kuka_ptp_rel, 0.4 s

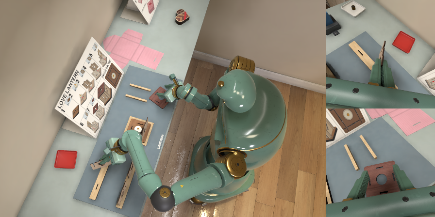R joints 25 -7 -34 137 29 -161 -77, 456 -156 885, 62 -32 -72, -46 -89 0, 54. L joints 123 42 -116 104 -153 94 71, 641 292 946, 59 38 -71, 52 -85 -2, 3. Torso joints 220. Camera 356 620 2299, 5 -43 -90, -98 -21 4

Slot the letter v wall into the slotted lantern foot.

L: PTP_REL {A1 -2.09, A2 7.90, A3 3.98, A4 8.88, A5 6.83, A6 -23.67, A7 -17.38}
L: GRIP(0.0)
